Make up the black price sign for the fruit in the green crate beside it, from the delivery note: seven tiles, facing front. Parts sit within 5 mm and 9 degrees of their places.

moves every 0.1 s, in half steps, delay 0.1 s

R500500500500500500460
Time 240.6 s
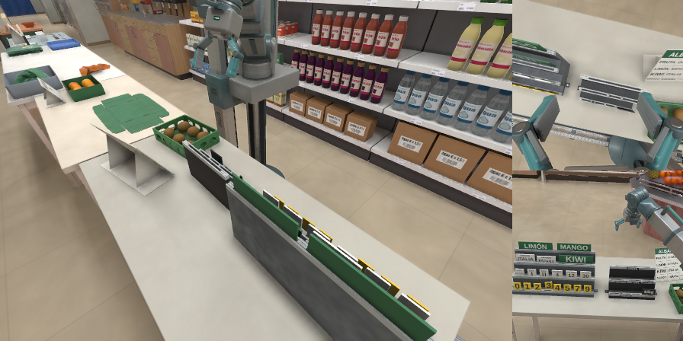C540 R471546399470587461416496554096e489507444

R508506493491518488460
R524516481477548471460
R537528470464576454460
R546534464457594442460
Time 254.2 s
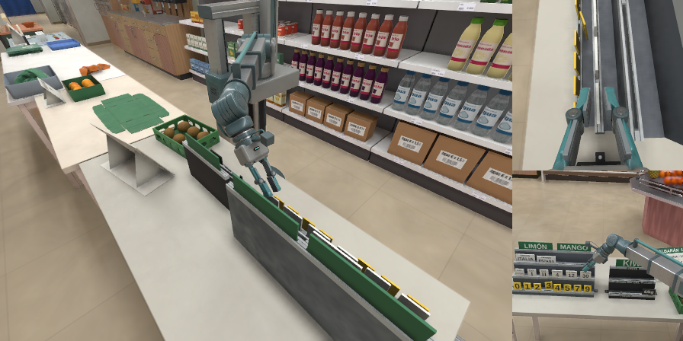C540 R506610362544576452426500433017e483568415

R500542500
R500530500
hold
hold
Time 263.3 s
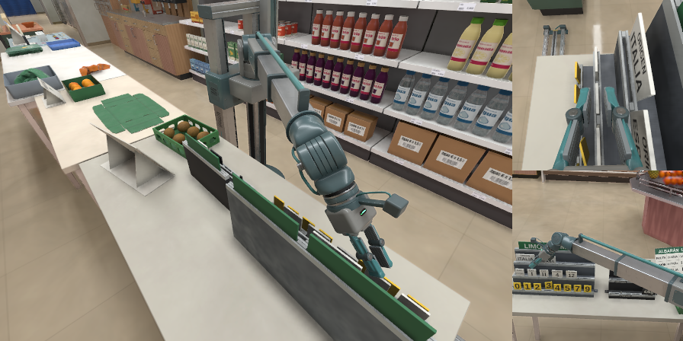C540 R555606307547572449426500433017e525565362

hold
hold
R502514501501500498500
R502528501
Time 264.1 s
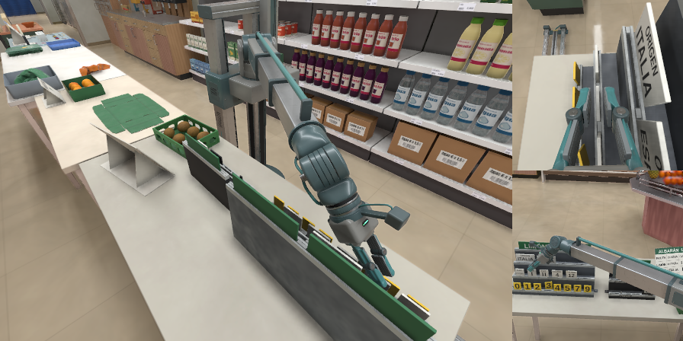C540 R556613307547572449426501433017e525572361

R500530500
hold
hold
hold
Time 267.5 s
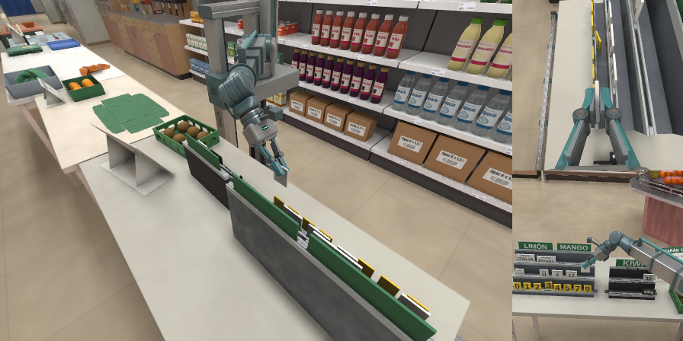C540 R506599374547572449426501433004e482559429

R390528603
R388530602
R387530600
R385530599
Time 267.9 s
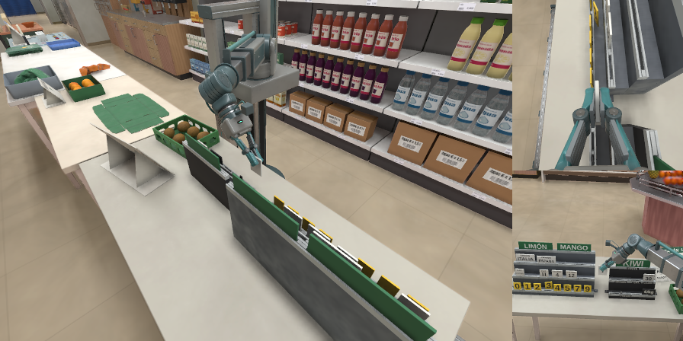C540 R489603390547572449426501433004e468563444

R384528598
R383528595
R389526589
R395524581
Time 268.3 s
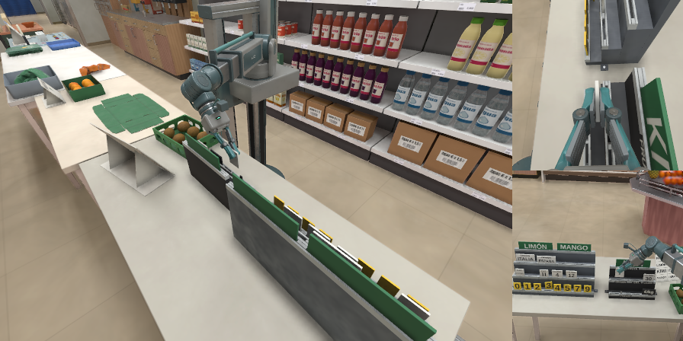C540 R471607405547571449426501433004e453567458

R413520566
R430516552
R456512533
R476506519
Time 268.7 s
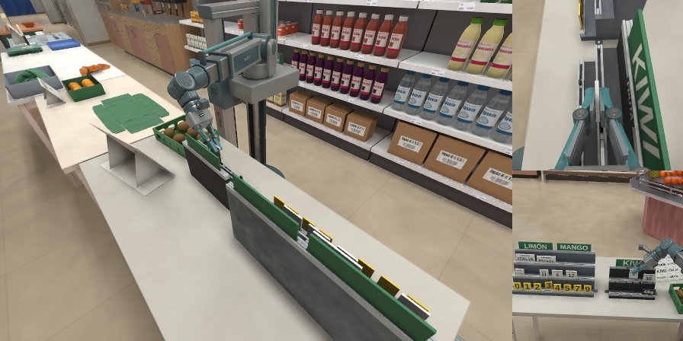C540 R460610413547571449426501433004e444569466

hold
hold
hold
hold
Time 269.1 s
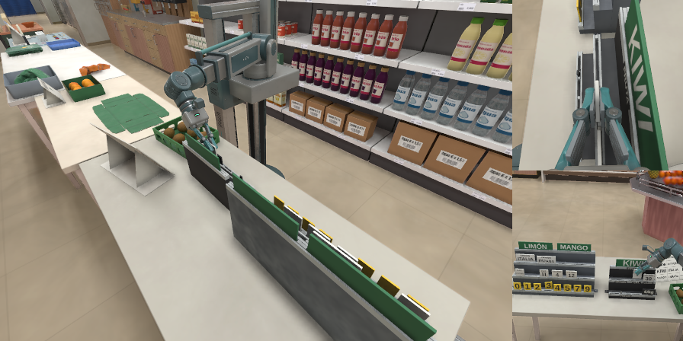C540 R458610415547572449426501433004e443569466

R500506500499500502500
R500510500
R500516500
R501520498
R501522498
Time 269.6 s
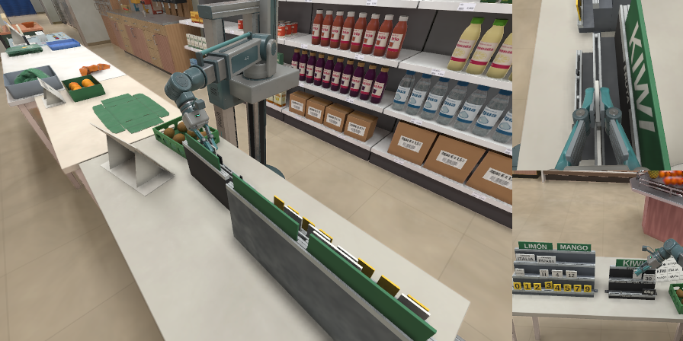C540 R458612415547572449426500433004e443571467

R500524500
R500526500
R500524500
R500518500
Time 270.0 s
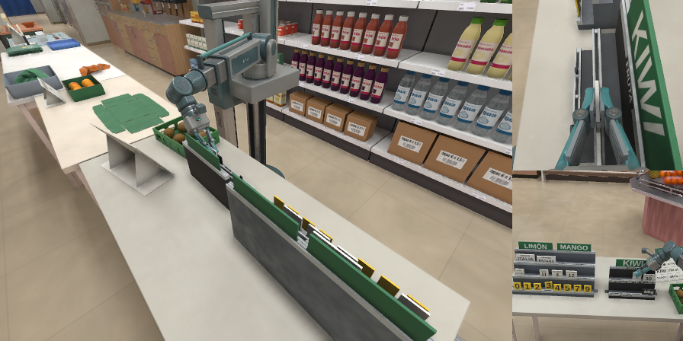C540 R458616415547572449426500433004e443574466

R500510500
hold
hold
R500502500500500500511
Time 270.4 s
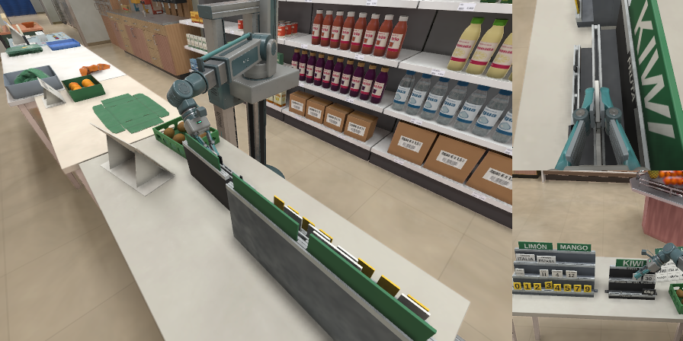C540 R458617415547572448426500433004e443575466

hold
hold
hold
hold
R500500500
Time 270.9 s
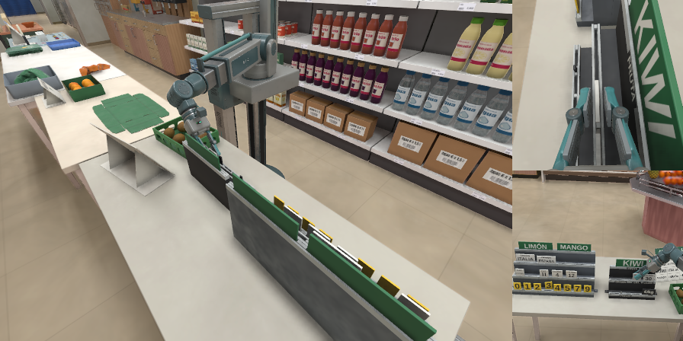C540 R458617415547572448426500433017e443575467

R500496500
R500474500
R504446497
R524426481
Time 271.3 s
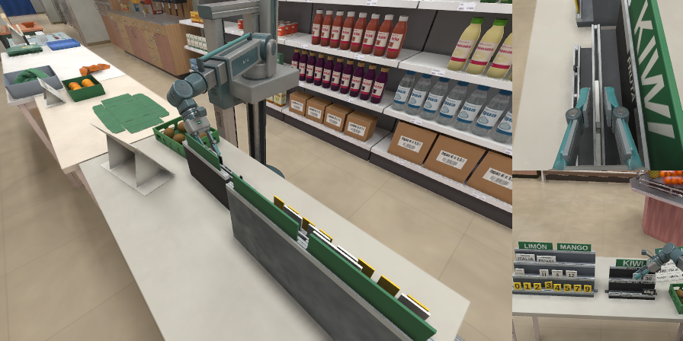C540 R458616415547572448426500433017e443573467

R550420464
R581434442503500502500
R601450426506500506500
R615466417508500507500
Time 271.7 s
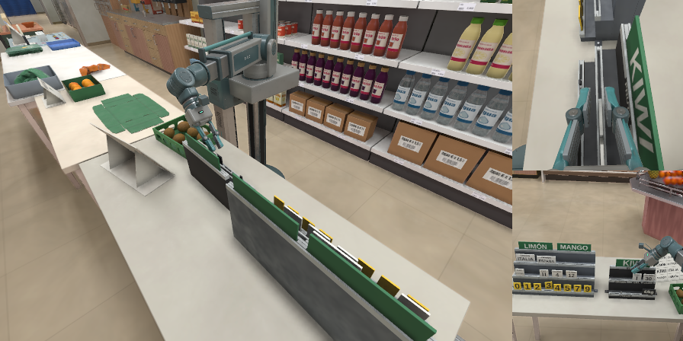C540 R468604408546573449426500433017e451563460

R620476411510500508500
R620482409510500508500
R615484404509500509500
R611484399509500509500
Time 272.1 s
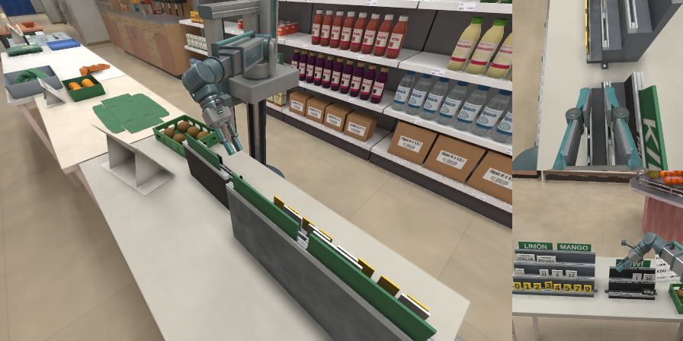C540 R483601396543577453426500433017e467558445

R609484396509500509500
R604486391510500508500
R600486386510500508500
R598486383510500508500
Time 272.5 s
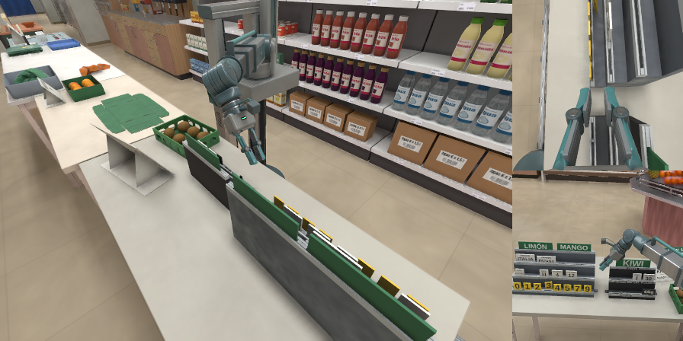C540 R500598380539581457426500433017e482554427

R592484380510500508500
R589484378510500508500
R585484376509500509500
R580484373509500509500
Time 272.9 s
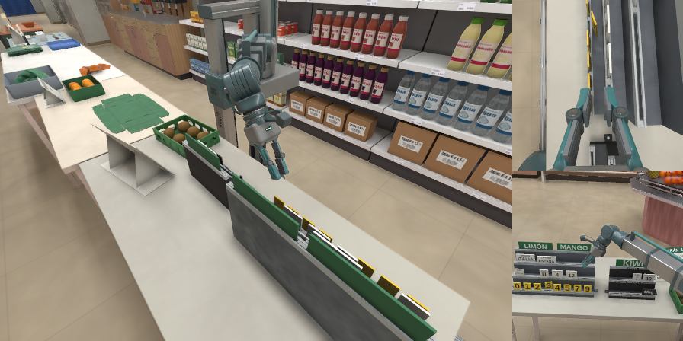C540 R514596361535585461426500433017e495550406

R579486370509500509500
R576486368510500508500
R572486366511500509500
R569486364511500509500
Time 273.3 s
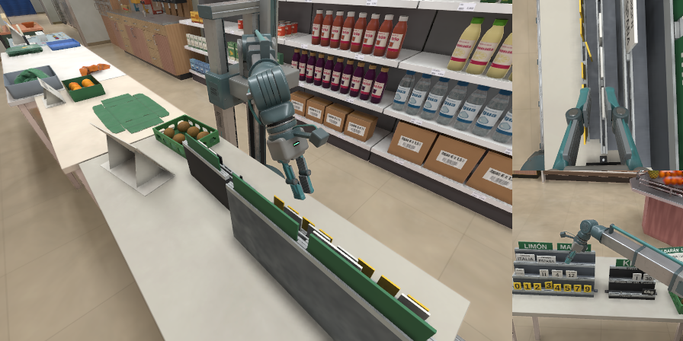C540 R526594342531589466426500433017e508546383

R564486364509500509500
R563486363509500509500
R560486364509500509500
R555486368510502508500
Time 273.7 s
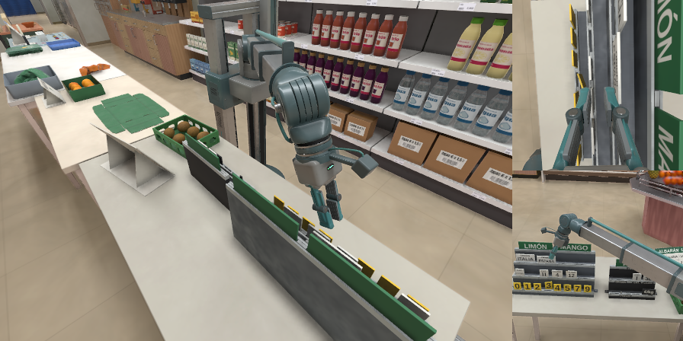C540 R535592321527592471426500433017e519542359

R549488379508502507500
R539490398
R531490419503500504500
R519494449
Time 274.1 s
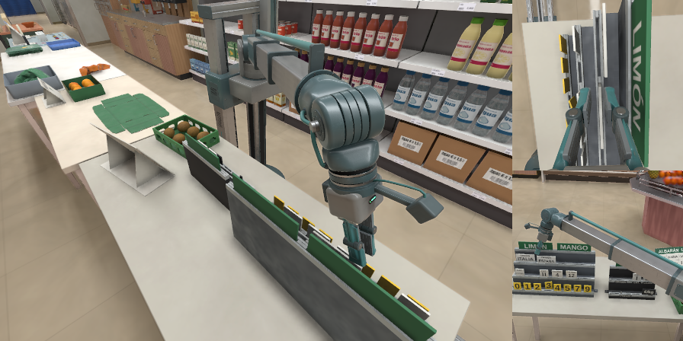C540 R543590301523594475426500433017e527539341

R511496472
hold
hold
hold
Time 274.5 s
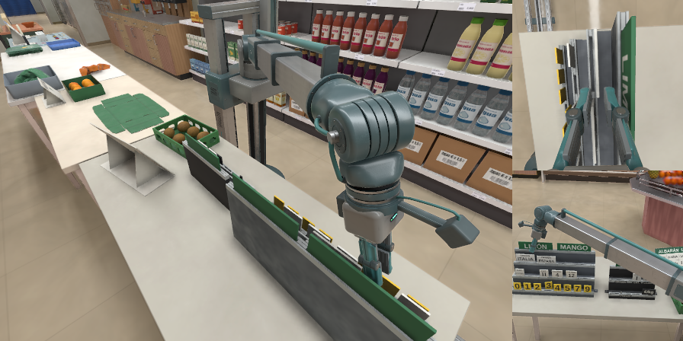C540 R545589298523594475426500433017e528539337

R502514501
R502528501
R502542501499502497500
R501548498
R501546498
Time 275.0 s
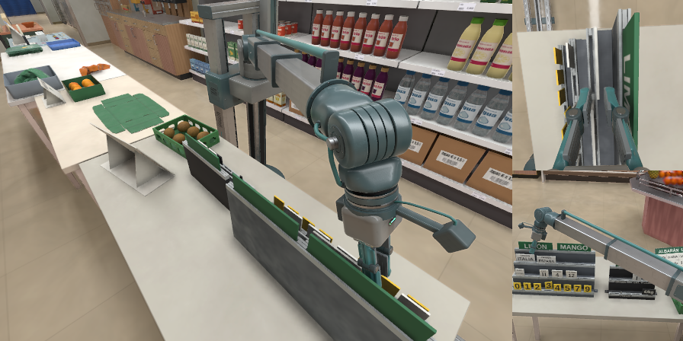C540 R545594298523594475425500433017e528544337

R498540499500500500500
R500528500
hold
hold
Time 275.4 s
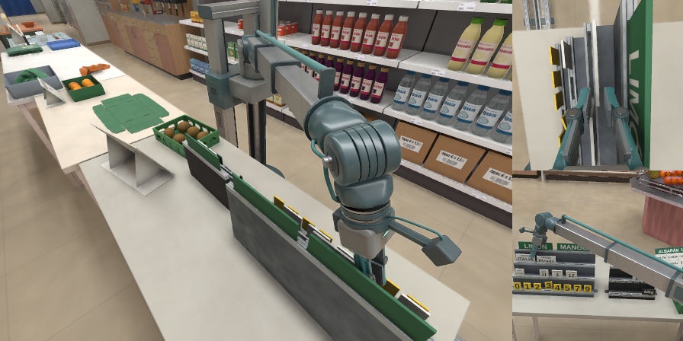C540 R545600298523594475425500433017e528548337

hold
hold
R500500500500500500483
hold
hold
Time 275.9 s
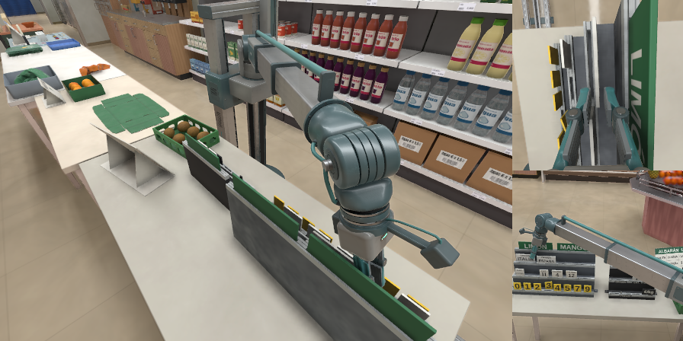C540 R545600298523594475425500433017e528548337

hold
hold
hold
R500490500
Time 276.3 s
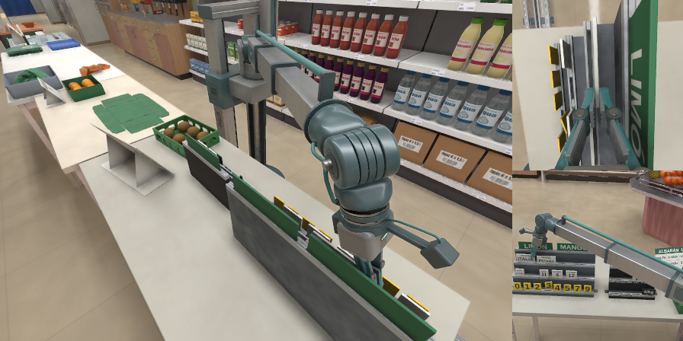C540 R545600298523594475425500433004e528548337

R500470500
R499440502
R498412503
R489388515
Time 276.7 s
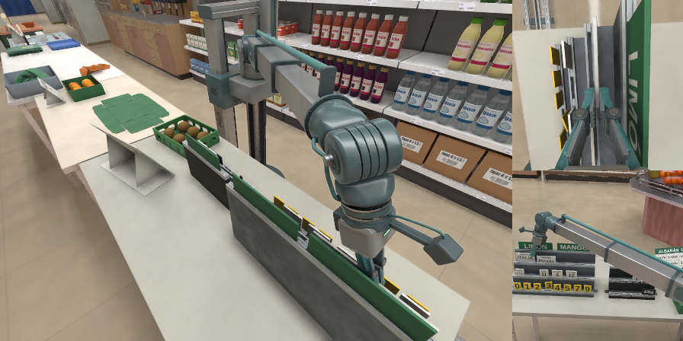C540 R545593298523594475425500433004e528542337

R477374529
R461384554
R442408580
R425450602
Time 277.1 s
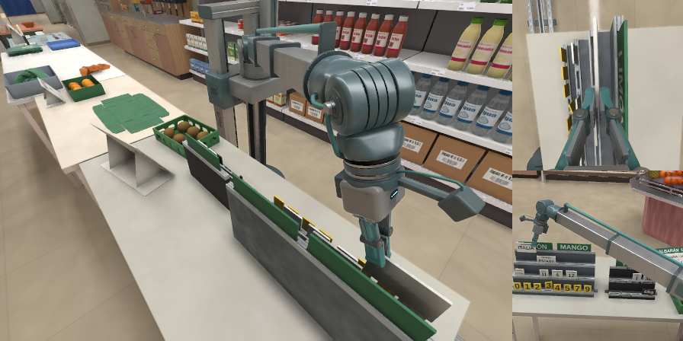C540 R541577303523594475425500433004e524526343

R415488615
R410518620
R411534622
R411542622
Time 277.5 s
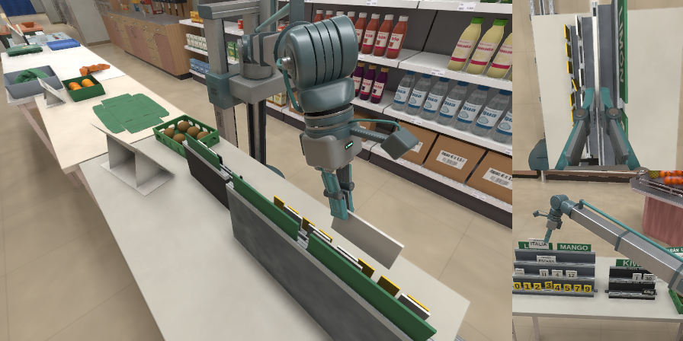C540 R527575322523594474425500433004e512527361

R411546622
R412548620
R412548620
R412548620
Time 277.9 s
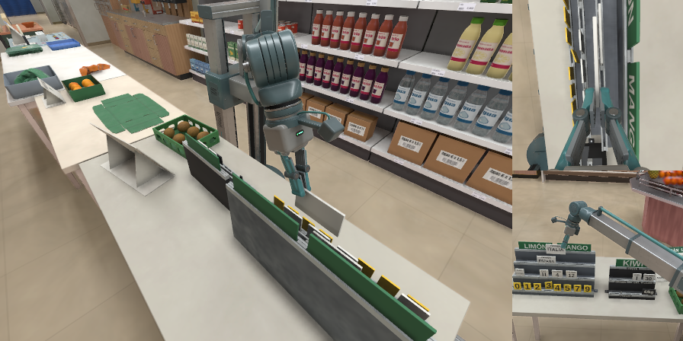C540 R514582340523594474425500433004e500533380

R409546621
R411546622
R409546621
R412546620
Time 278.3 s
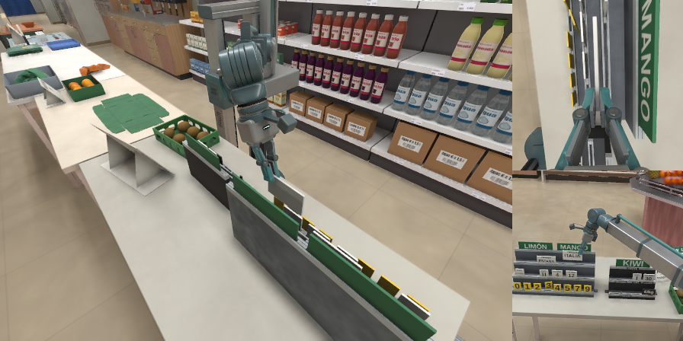C540 R502588357523594474425500433004e488540398

R412546620
R412546620
R411546622
R411548622
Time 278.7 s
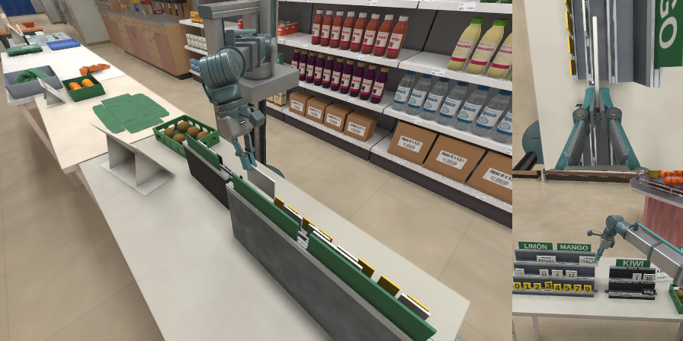C540 R487596377524594474425500433004e476547417

R411546622502498501500
R416544618
R420542611
R429538598
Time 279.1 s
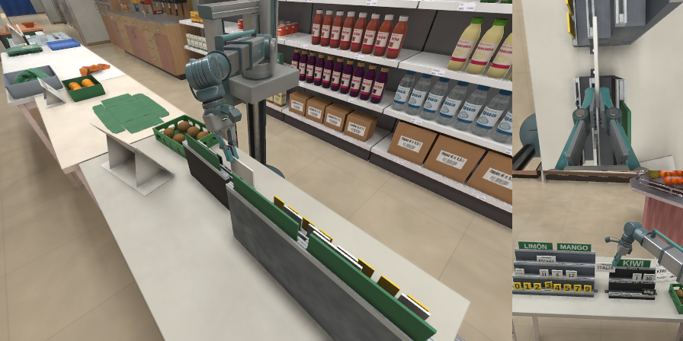C540 R475602394524594475426501433004e465553434

R442532580
R459522557
R474512534
hold
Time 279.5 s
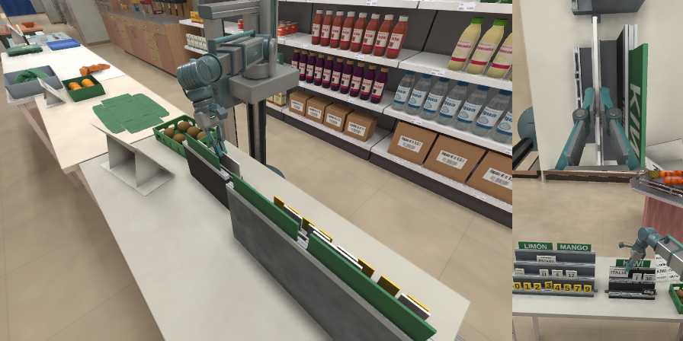C540 R466607406524594475426501433004e460556444

hold
hold
hold
R500506500497500501500
R502510501
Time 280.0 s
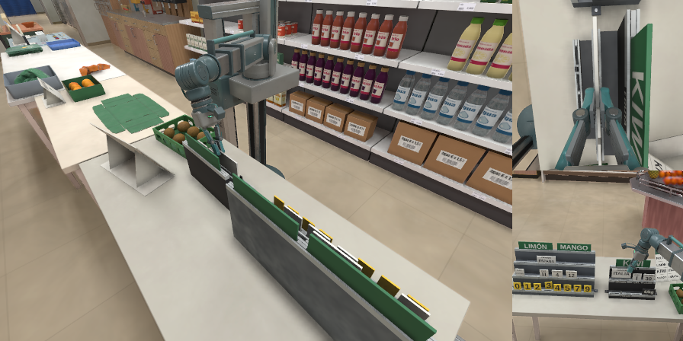C540 R465608407523594475426501433004e459556445

R502516501
R502520501
R500524500
R500524500
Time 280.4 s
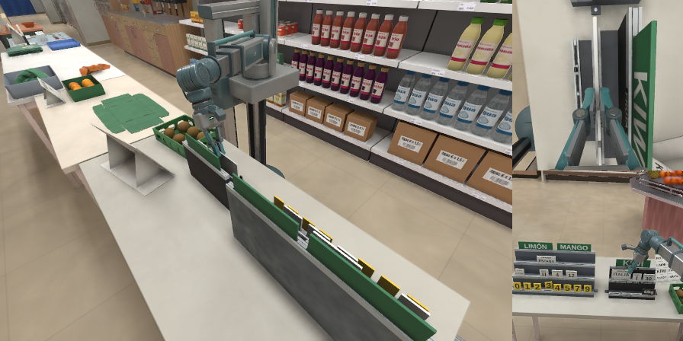C540 R465610407523594474426500433004e459559446

R500524500
R500524500
hold
R500512500
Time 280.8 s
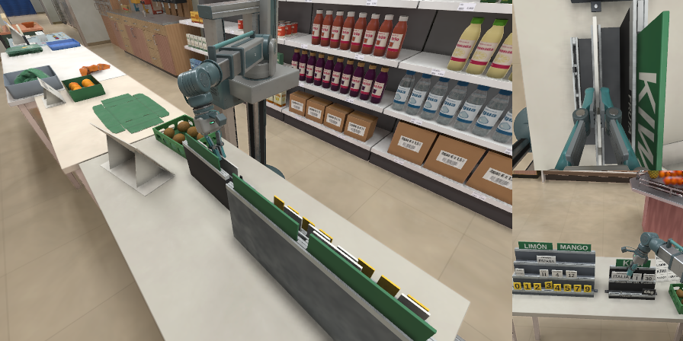C540 R465614407523594474426500433004e459562446

R500504500
hold
hold
R500502500500500500511
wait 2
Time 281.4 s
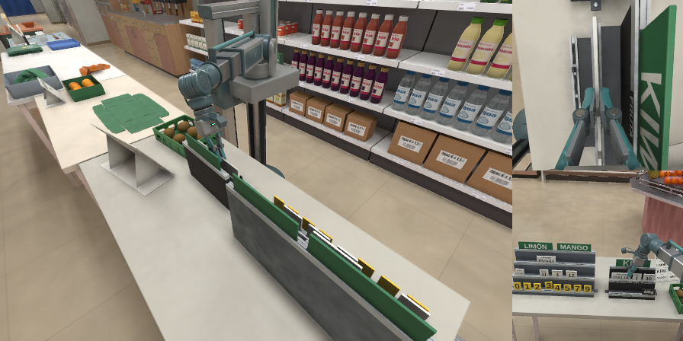C540 R465614407523594474426500433004e459562446

hold
hold
hold
R505486496
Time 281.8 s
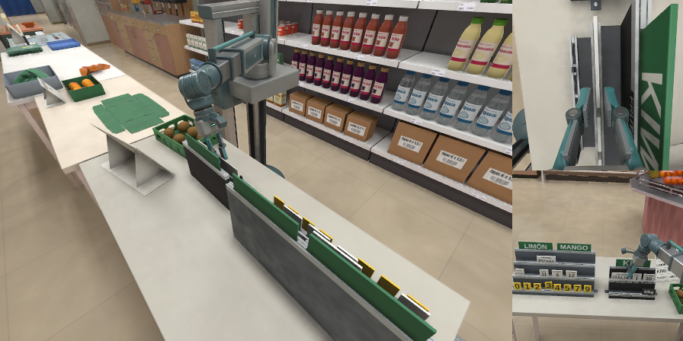C540 R465615407523594474426500433017e459563446

R510462490
R530446475
R556446453
R582464431496500495500
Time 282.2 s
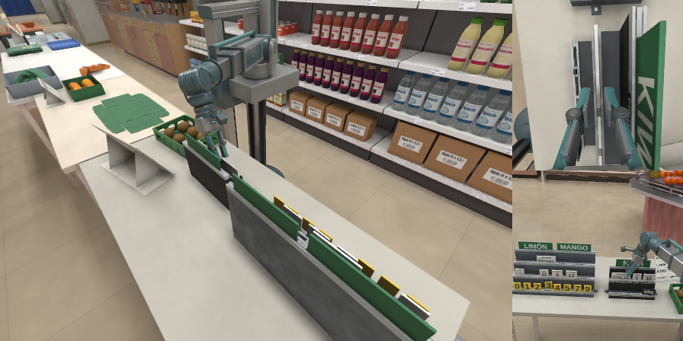C540 R469608404523594474426499433017e462557443

R603486413491500491500
R612508407486500488500
R616520402484500484500
R618528403482500483500
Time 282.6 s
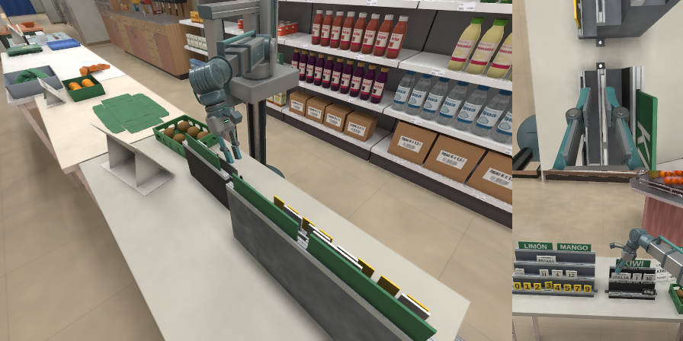C540 R483607392527592470426500433017e473558433

R618530403482500483500
R618532403482500483500
R616534402482500483500
R616534402482500483500
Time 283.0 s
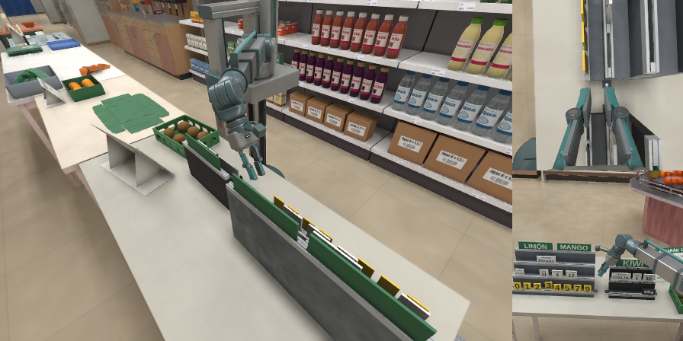C540 R503612376535585461426500433017e484565423

R616534402482500483500
R612532407484500484500
R606530413484500484500
R593526424486500488500
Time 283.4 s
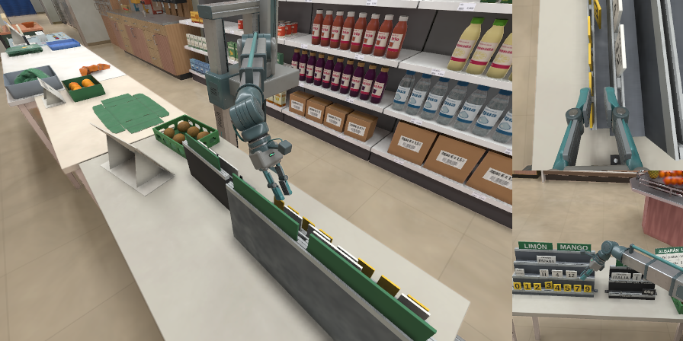C540 R518617363541579455426500433017e496572412

R576522437
R555516455
hold
hold
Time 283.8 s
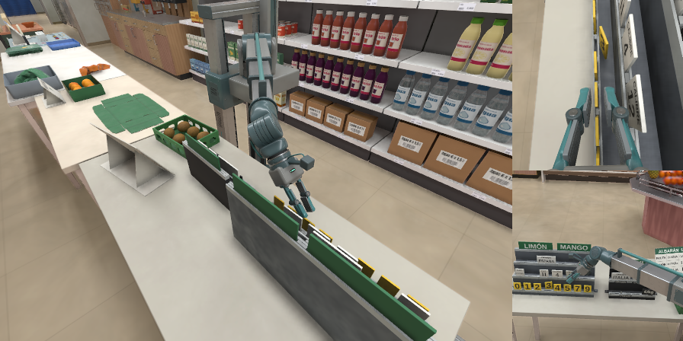C540 R529620353544575451426500433017e503576406

hold
hold
R502514501
R502530501
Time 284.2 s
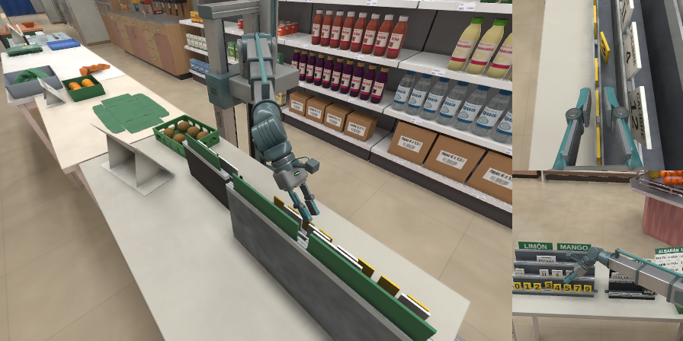C540 R530621352545575451426500433017e504577405

R502546501
R501552498
R500552500
R500544500
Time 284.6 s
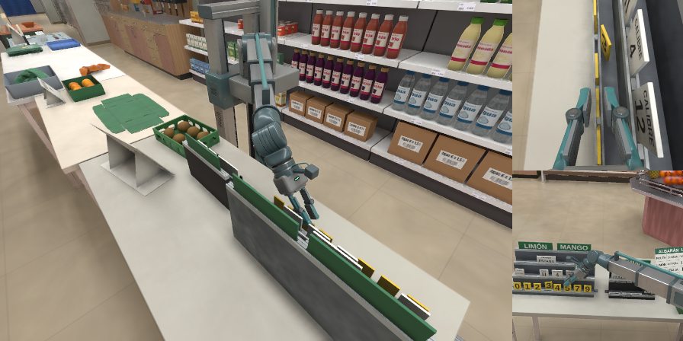C540 R531627352545575451426500433017e504583405

R500530500
hold
hold
hold
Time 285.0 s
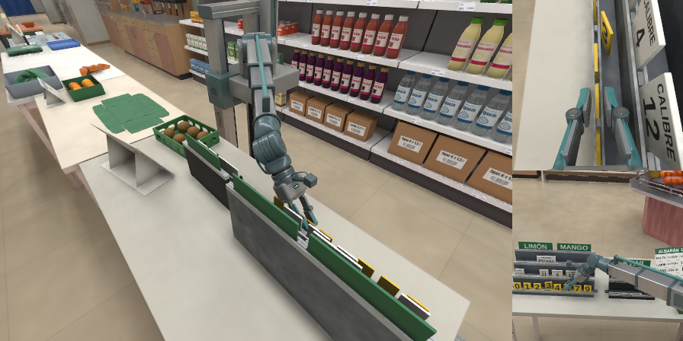C540 R531632352545575451426500433017e504586405

hold
R500500500501500498483
hold
hold
hold
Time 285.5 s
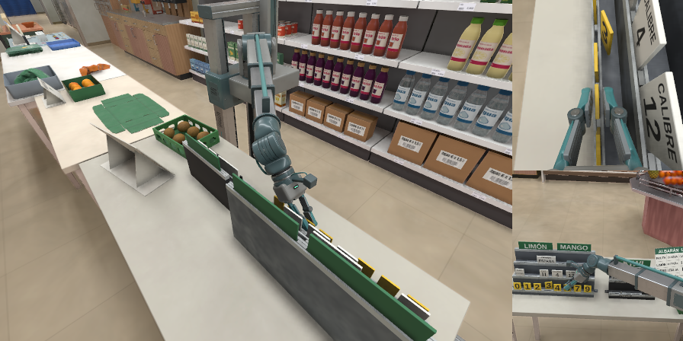C540 R531632352545575451426501433004e504586405

hold
hold
R500490500
R500470500
R499444502
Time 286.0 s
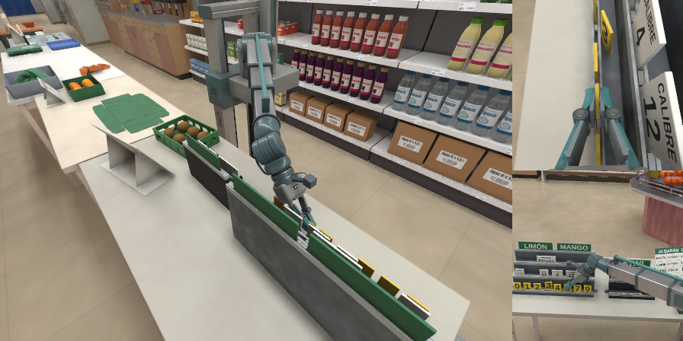C540 R531631352545575451426501433004e504585405

R498416503
R495394513
R487376527
R477382554
